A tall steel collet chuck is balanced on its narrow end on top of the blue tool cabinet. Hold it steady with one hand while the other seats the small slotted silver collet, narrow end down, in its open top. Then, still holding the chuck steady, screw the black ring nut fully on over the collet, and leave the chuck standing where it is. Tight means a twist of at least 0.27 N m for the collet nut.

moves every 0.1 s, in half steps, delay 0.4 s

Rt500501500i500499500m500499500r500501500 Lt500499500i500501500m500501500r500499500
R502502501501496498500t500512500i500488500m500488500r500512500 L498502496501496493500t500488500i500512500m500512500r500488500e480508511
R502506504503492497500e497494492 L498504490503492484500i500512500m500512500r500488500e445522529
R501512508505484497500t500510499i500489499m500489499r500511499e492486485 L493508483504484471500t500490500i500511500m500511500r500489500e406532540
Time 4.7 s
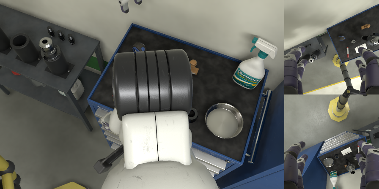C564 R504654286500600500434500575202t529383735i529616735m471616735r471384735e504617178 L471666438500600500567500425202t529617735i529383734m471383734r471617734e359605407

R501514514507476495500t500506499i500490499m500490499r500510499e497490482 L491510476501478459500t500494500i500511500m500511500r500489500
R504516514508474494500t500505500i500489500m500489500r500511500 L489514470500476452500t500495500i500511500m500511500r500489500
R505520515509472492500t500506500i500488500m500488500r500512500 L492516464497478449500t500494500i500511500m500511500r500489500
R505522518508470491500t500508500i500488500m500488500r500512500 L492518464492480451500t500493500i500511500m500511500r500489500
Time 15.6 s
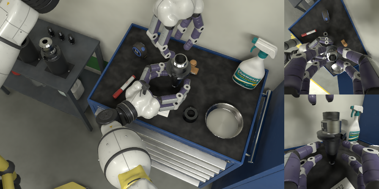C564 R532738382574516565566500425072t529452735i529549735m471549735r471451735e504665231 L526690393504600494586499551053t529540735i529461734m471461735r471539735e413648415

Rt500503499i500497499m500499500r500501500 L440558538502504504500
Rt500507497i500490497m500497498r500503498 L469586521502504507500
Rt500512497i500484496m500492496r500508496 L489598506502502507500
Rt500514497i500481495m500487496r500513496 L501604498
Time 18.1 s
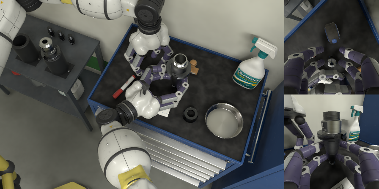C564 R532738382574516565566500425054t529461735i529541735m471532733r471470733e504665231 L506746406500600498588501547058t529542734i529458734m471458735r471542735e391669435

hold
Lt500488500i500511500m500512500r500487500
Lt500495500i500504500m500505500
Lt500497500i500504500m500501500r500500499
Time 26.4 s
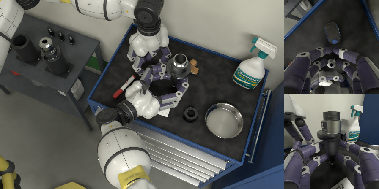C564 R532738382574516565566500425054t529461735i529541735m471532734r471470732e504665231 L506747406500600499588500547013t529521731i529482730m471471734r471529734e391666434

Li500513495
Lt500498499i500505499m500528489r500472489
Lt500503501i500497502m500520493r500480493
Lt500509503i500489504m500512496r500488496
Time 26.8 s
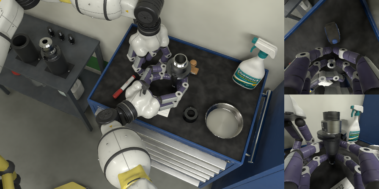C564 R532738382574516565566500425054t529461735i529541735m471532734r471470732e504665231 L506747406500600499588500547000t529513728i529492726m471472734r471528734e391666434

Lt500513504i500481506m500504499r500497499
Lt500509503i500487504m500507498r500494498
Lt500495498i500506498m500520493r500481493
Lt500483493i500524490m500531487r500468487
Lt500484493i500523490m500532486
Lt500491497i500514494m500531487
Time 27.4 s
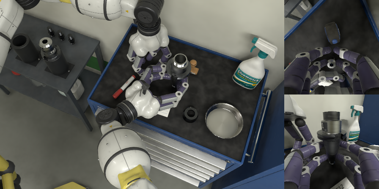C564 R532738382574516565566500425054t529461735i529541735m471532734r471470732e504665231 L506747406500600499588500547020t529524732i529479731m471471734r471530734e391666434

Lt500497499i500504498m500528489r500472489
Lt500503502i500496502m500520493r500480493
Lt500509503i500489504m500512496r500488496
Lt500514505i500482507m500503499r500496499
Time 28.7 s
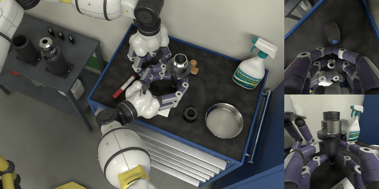C564 R532738382574516565566500425054t529461735i529541735m471532734r471470732e504665231 L506747406500600499588500547000t529514729i529491727m471472734r471529734e391666434

Lt500497498i500504497m500521492r500480492
Lt500485493i500521490m500532486r500468486
Lt500485494r500468487
Li500512495m500531487
Lt500497499i500504499m500528489r500472489
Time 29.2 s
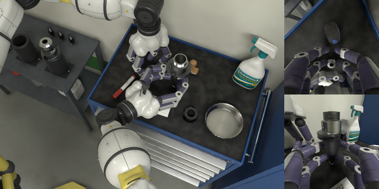C564 R532738382574516565566500425054t529461735i529541735m471532734r471470732e504665231 L506747406500600498588500547016t529522732i529480731m471471734r471529734e390666434

Lt500503502i500496502m500520493r500480493
Lt500509503i500489504m500512496r500488496
Lt500514505i500482507m500504499r500497499
Lt500509503i500488505m500507498r500494498
Lt500495498i500506497m500519493r500481493
Lt500482493i500524489m500531487r500468487
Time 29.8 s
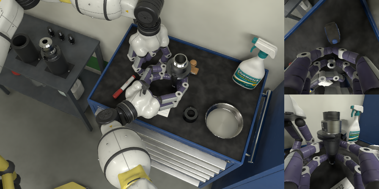C564 R532738382574516565566500425054t529461735i529541735m471532734r471470732e504665231 L506747406500600499588500547000t529515729i529490727m471472734r471529734e391666434

Lm500532487
Li500513495m500531487
Lt500497499i500504499m500528489r500472489
Lt500503501i500496502m500520493r500480493
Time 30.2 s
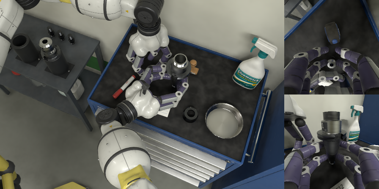C564 R532738382574516565566500425054t529461735i529541735m471532734r471470732e504665231 L506747406500600499588500547004t529517729i529487728m471472734r471529733e391666434

L500496500t500509503i500489504m500512496r500488496
L500492500t500513505i500481507m500504499r500497499
L500486500t500509503i500487505m500507498r500494498
L498484499t500495498i500506497m500519493r500481493
L500482500t500483493i500524490m500531487r500468488
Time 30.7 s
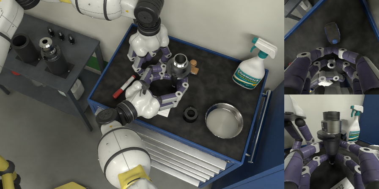C564 R532738382574516565566500425054t529461735i529541735m471532734r471470732e504665231 L506746406500600499588500547008t529519730i529486729m471472734r471529734e391666434

L500480500t500484493i500523490m500532487r500468487e497486497
L500480500t500491496i500514494m500531487
L500482500t500497499i500504498m500528489r500473489
L500490500t500503502i500496502m500520493r500480493
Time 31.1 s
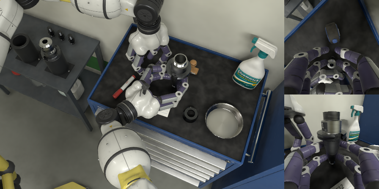C564 R532738382574516565566500425054t529461735i529541735m471532734r471470732e504665231 L505743406501600498588500547000t529514728i529491726m471472734r471528733e390665434

Lt500509504i500489505m500512496r500489497
Lt500513505i500482507m500504499r500497499
Lt500503501i500495502m500514495r500486495
Lt500490496i500513494m500527490r500473490
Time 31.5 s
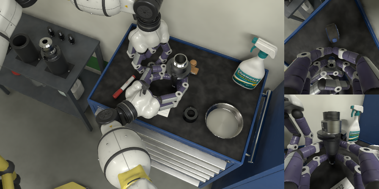C564 R532738382574516565566500425054t529461735i529541735m471532734r471470732e504665231 L505740406501600498588500547000t529514728i529491726m471472734r471528733e390663434

Lt500483493i500523490m500532487r500468487
Lt500488495i500517492
Lt500495497i500508496
Lt500501500i500500501m500523491r500477491
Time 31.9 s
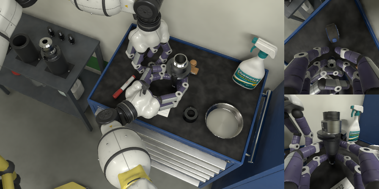C564 R532738382574516565566500425054t529461735i529541735m471532734r471470732e504665231 L505740406500600499588500547010t529519731i529484729m471472734r471529734e390663434

Lt500507503i500492504m500515495r500485495
Lt500512504i500484506m500507498r500493498
Lt500511504i500484506m500505499r500495499
Lt500498499i500502499m500518494r500482494
Lt500485494i500520491m500530488r500470488
Lt500483494i500523490m500532487r500468487
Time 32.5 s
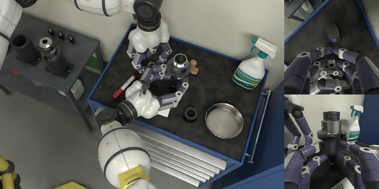C564 R532738382574516565566500425054t529461735i529541735m471532734r471470732e504665231 L505740406500600499588500547009t529520731i529485729m471472734r471529734e390663434

Lm500531487
Lt500497499i500505498m500529488r500471489
Lt500503501i500497501m500521492r500479492
Lt500508503i500490504m500513496r500487496
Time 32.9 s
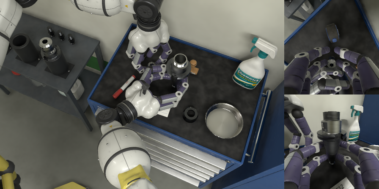C564 R532738382574516565566500425054t529461735i529541735m471532734r471470732e504665231 L505740406500600499588500547000t529513728i529492726m471472734r471529734e390663434

Lt500513504i500482506m500504498r500496498
Lt500505502i500493503m500513496r500487496
Lt500492496i500511495m500525490r500474490
Lt500484494i500523491m500532487r500468487
Li500518492
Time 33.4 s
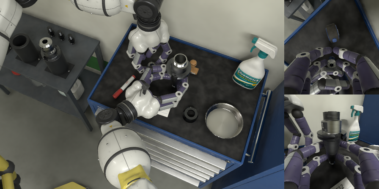C564 R532738382574516565566500425054t529461735i529541735m471532734r471470732e504665231 L505740406500600499588500547012t529521731i529483730m471472734r471529734e390663434

Lt500494498i500509496m500531487
Lt500499500i500501500m500525490r500475491
Lt500505502i500493503m500517494r500483494
Lt500511503i500486505m500508497r500492497
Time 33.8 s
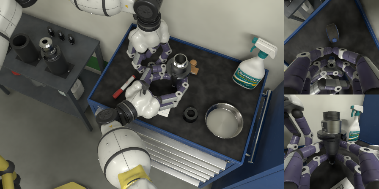C564 R532738382574516565566500425054t529461735i529541735m471532734r471470732e504665231 L505740406500600499588500547000t529513728i529492726m471472734r471528734e390663434

Lt500514505i500480507m500501500r500499500
Lt500503501i500495502m500512496r500488496
Lt500489497i500514495m500525491r500475491
Lt500481493i500526489m500532487r500468487
hold
Rt500513497m500492498r500506499 Lt500494497i500509496m500530487
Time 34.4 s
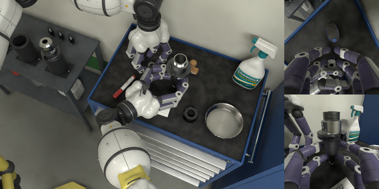C564 R532738382574516565566500425054t529461735i529541735m471532734r471470732e504665231 L505740406500600499588500547024t529526733i529476732m471471734r471530734e390663434

Lt500501500i500499500m500522491r500478491
Lt500507502i500491503m500514495r500486495
Lt500512504i500484506m500506498r500494498
Lt500513504i500483506m500503499r500497499
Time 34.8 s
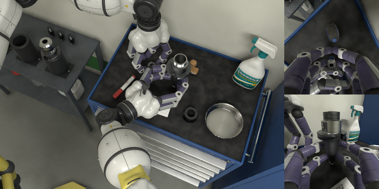C564 R532738382574516565566500425054t529461735i529541735m471532734r471469733e504665231 L505740406500600499588500547000t529513729i529492726m471472734r471529734e390663434

Lt500499500i500501500m500516495r500484495
Lt500486495i500519492m500528489r500472489
Lt500482493i500525490m500532487r500468487
Li500517493
Lt500495498i500507497m500530487r500470488
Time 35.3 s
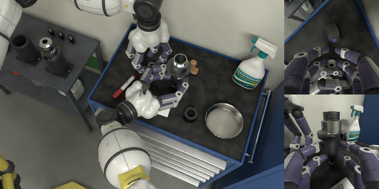C564 R532738382574516565566500425054t529461735i529541735m471532734r471469733e504665231 L505740406500600499588500547023t529525732i529477732m471471734r471530734e390663434

Lt500501501i500499501m500522492r500478492
Lt500507502i500491503m500514495r500486495
Lt500512504i500483506m500506498r500494498
Lt500509503i500487505m500508498r500492498
Lt500496499i500505498m500521493r500479493
Lt500484494i500522490m500532487r500468487
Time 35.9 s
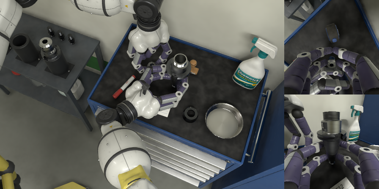C564 R532738382574516565566500425054t529461735i529541735m471532734r471469733e504665231 L505740406500600499588500547000t529515729i529490727m471472734r471529734e390663434

Lt500485494
Li500512495
Lt500498499i500503499m500527489r500473489
Lt500504501i500496502m500519493r500481493
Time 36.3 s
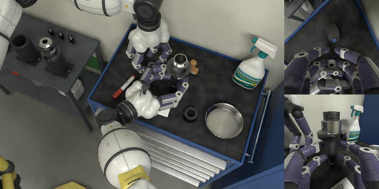C564 R532738382574516565566500425054t529461735i529541735m471532734r471469733e504665231 L505740406500600499588500547000t529513728i529492726m471472734r471529734e390663434

Lt500509503i500488505m500511496r500489496
Lt500513505i500481507m500503499r500497499
Lt500503501i500494502m500513495r500486495
Lt500490496i500513494m500526490r500474490
Lt500483493i500524490m500532487r500468487
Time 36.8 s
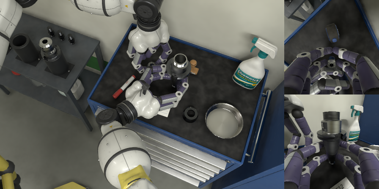C564 R532738382574516565566500425054t529461735i529541735m471532734r471469733e504665231 L505740406500600499588500547003t529517729i529488728m471472734r471529734e390663434

Lt500488495i500518492
Lt500495498i500508497m500531487
Lt500500501i500501500m500524491r500476491
Lt500506502i500493503m500516494r500484494
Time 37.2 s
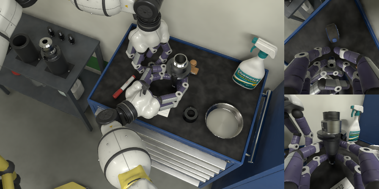C564 R532738382574516565566500425054t529461735i529541735m471532734r471469733e504665231 L505740406500600499588500547000t529513728i529492726m471472734r471529733e390663434

Lt500511504i500485506m500507498r500492498
Lt500514505i500480507m500501500r500499500
Lt500502501i500496501m500513496r500487496
Lt500488495i500516493m500526490r500474490
Lt500481492i500526489m500532486r500468487
hold
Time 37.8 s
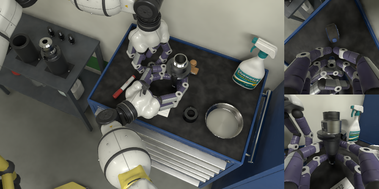C564 R532738382574516565566500425054t529461735i529541735m471532734r471469733e504665231 L505740406500600499588500547020t529524732i529479732m471471734r471530734e390663434

Lt500495498i500508497m500531487
Lt500500501i500501500m500524491r500476491
Lt500506502i500493503m500516494r500484494
Lt500511504i500485506m500507498r500492498
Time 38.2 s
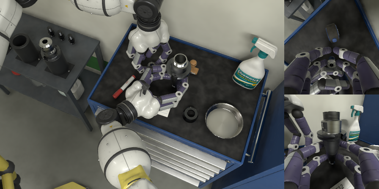C564 R532738382574516565566500425054t529461735i529541735m471532734r471469733e504665231 L505740406500600499588500547000t529513728i529492726m471472734r471529734e390663434

Lt500514505i500480507m500501500r500498500
Lt500502501i500496501m500513496r500487496
Lt500488495i500516493m500526490r500474490
Lt500481492i500526488m500532486r500468486
Li500519492m500531487
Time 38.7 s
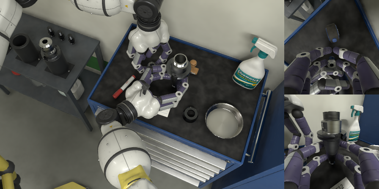C564 R532738382574516565566500425054t529461735i529541735m471532734r471469733e504665231 L505740406500600499588500547014t529521731i529482730m471471734r471529734e390663434

Lt500495498i500508497r500469487
L500494500t500501501i500500501m500523492r500477492
L500484500t500506503i500492504m500515495r500485495
L500468500t500511504i500484506m500507498r500493498
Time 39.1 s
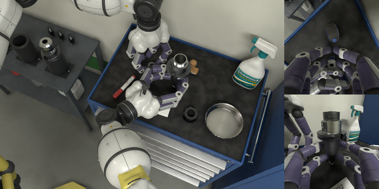C564 R532738382574516565566500425054t529461735i529541735m471532734r471469733e504665231 L505740406500600499588500547000t529513728i529492726m471472734r471529734e390663434

L500452500t500513504i500481506m500501499r500499499
L501434498t500501500i500498500m500514495r500486495
L501414498t500487495i500518492m500527489r500473489
L500402500t500482493i500526489m500532487r500468487e504458483
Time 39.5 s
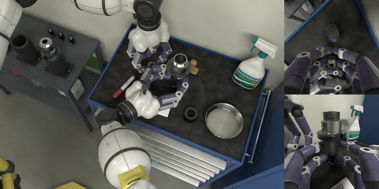C564 R532738382574516565566500425054t529461735i529541735m471532734r471469733e504665231 L505737406501600499588500547008t529519731i529485729m471472734r471529734e390662433

L500402500i500518492e507454480
L500402500t500495498i500508497
L501404498t500501501i500499501m500523492r500477492
L510406495t500506502i500492504m500515495r500485495
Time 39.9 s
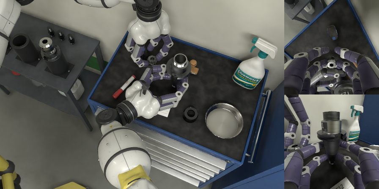C564 R532738382574516565566500425054t529461735i529541735m471532734r471469733e504665231 L505723406501600498588500547002t529516729i529488727m471472733r471529733e391655431

L520408489t500511504i500484506m500507498r500493498
L541430475t500508502i500488504m500509497r500491497
L563458462t500496498i500506497m500522492r500478492e566466446
L576484455t500485494i500521491m500532487r500468487
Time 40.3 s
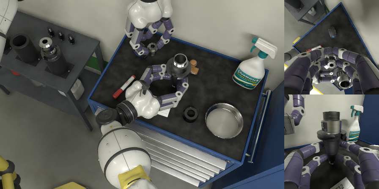C564 R532738382574516565566500425054t529461735i529541735m471532734r471469733e504665231 L505701406501600498588500547000t529514729i529491726m471472734r471529733e393647426

L575502457
L564508463
L549508471t500498500i500503499m500527490r500473490
L535506478t500504501i500496502m500519493r500481493
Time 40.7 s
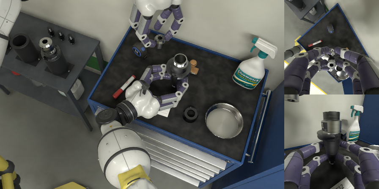C564 R532738382574516565566500425054t529461735i529541735m471532734r471469733e504665231 L515688400500600497588501547008t529519730i529485729m471472734r471529733e406640415

L523504486t500509504i500488505m500511497r500489497
L512500495t500514505i500481507m500502500r500497500
Lt500502501i500496501m500515495r500484495
Lt500488495i500515493m500528488r500472489
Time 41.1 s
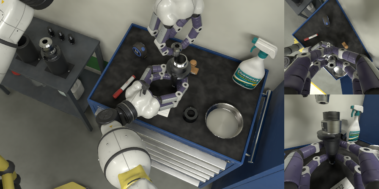C564 R532738382574516565566500425054t529461735i529541735m471532734r471469733e504665231 L528690392499600498588502547000t529514729i529492726m471472734r471529733e418640407

Lt500483492i500524489m500532486r500468486
Lt500489495i500517493
Lt500496498i500507497m500530487r500470487
Lt500501501i500499501m500522492r500478492
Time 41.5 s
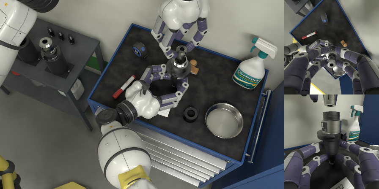C564 R532738382574516565566500425054t529461735i529541735m471532734r471469733e504665231 L530690391500600499588501547009t529519730i529484729m471472734r471529734e419640406

Lt500507503i500491504m500514495r500486495
Lt500512504i500483506m500506498r500494498
Lt500512504i500482506m500503499r500497499
Lt500499500i500501500m500516495r500484495
Lt500486495i500519492m500528489r500472489
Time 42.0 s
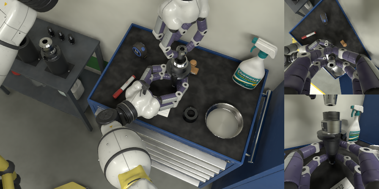C564 R532738382574516565566500425054t529461735i529541735m471532734r471469733e504665231 L530690391500600499588500547000t529514729i529491726m471472734r471529734e418640407

Lt500482493i500525490m500532487r500468487
Lt500489495i500516493
Lt500497499i500505498m500529489r500471489
Lt500502501i500497501m500521492r500479492
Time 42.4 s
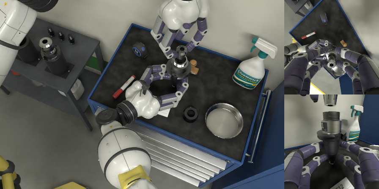C564 R532738382574516565566500425054t529461735i529541735m471532734r471469733e504665231 L530690391500600499588500547009t529519730i529484729m471472734r471529734e418640407

Lt500508503i500489504m500513496r500487496
Lt500513505i500482507m500504499r500496499
Lt500508503i500488505m500508498r500492498
Lt500495498i500507498m500521493r500479493
Lt500483492i500524489m500532486r500468486
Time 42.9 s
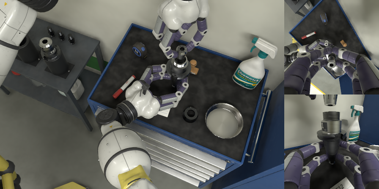C564 R532738382574516565566500425054t529461735i529541735m471532734r471469733e504665231 L530690391500600499588500547001t529516729i529489727m471472734r471529734e418640407

Lt500485494i500522490r500468487
Li500512495
Lt500498500i500504499m500527490r500473490
Lt500504502i500496502m500519493r500481493
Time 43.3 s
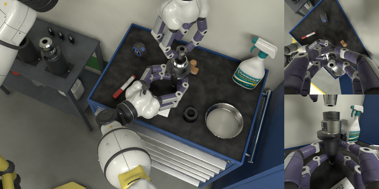C564 R532738382574516565566500425054t529461735i529541735m471532734r471469733e504665231 L530690391500600499588500547002t529516729i529488728m471472734r471529734e418640407

Lt500509503i500488504m500511496r500489496
Lt500514504i500481506m500503499r500497499
Lt500507503i500489504m500508498r500492498
Lt500494498i500508497m500521493r500479493
Lt500482493i500525490m500532487r500468487
Lr500468487
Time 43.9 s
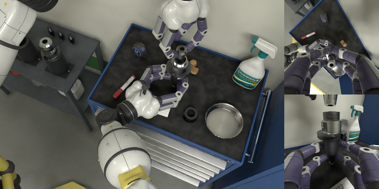C564 R532738382574516565566500425054t529461735i529541735m471532734r471469733e504665231 L530690391500600499588500547009t529519730i529485729m471472734r471529734e418640407

Li500513495m500531487
Lt500496499i500506498m500529488r500470488
Lt500502501i500498501m500522492r500478492
Lt500507503i500490504m500514496r500487496
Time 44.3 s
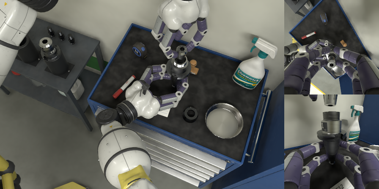C564 R532738382574516565566500425054t529461735i529541735m471532734r471469733e504665231 L530690391500600499588500547000t529513728i529492726m471472734r471529734e418640407

Lt500512504i500483506m500505498r500495498
Lt500511504i500484506m500504499r500496499
Lt500498499i500502499m500517494r500483494
Lt500485494i500521491m500529488r500471488
Lt500483493i500524489m500532486r500468487
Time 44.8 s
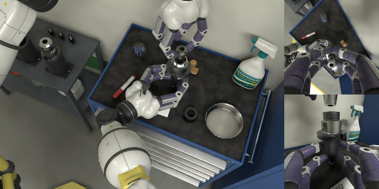C564 R532738382574516565566500425054t529461735i529541735m471532734r471469733e504665231 L530690391500600499588500547011t529520731i529484730m471471734r471529734e418640407

Li500516493
Lt500496498i500506497m500529488r500470488
Lt500502501i500498501m500521492r500478492
Lt500508503i500490504m500513496r500486496
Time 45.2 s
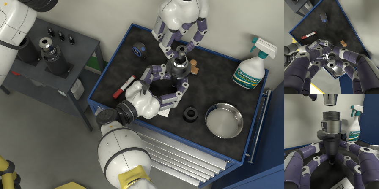C564 R532738382574516565566500425054t529461735i529541735m471532734r471469733e504665231 L530690391500600499588500547000t529513728i529492726m471472734r471529734e418640407

Lt500513505i500483507m500505499r500495499
Lt500511504i500484506m500504499r500496499
Lt500497499i500502499m500517494r500483494
Lt500484494i500521491m500529488r500471488
Lt500483493i500525489m500532486r500468487
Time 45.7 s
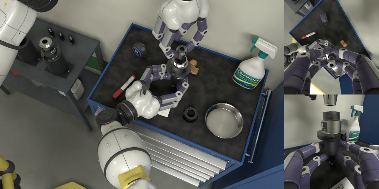C564 R532738382574516565566500425054t529461735i529541735m471532734r471469733e504665231 L530690391500600499588500547012t529521731i529483730m471472734r471529734e418640407

Li500516493m500531487
Lt500498499i500504498m500527489r500473489
Lt500504501i500496502m500519493r500481493
Lt500509504i500488505m500511497r500489497
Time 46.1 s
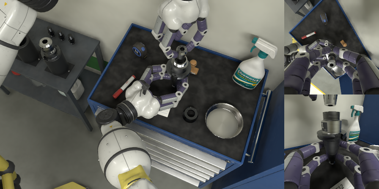C564 R532738382574516565566500425054t529461735i529541735m471532734r471469733e504665231 L530690391500600499588500547000t529513728i529492726m471472734r471529734e418640407

Lt500514505i500481507m500502499r500497499
Lt500507503i500489504m500508498r500492498
Lt500493497i500508496m500521492r500479492
Lt500482493i500525489m500533487r500468487
Lm500532487
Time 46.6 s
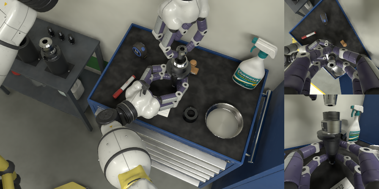C564 R532738382574516565566500425054t529461735i529541735m471532734r471469733e504665231 L530690391500600499588500547015t529522732i529482731m471471734r471530734e418640407

Li500512495m500531487
L500500500t500499499i500502499m500525490r500474490
L500506500t500505502i500494503m500517494r500482494
L502512501t500510503i500486505m500509497r500490497
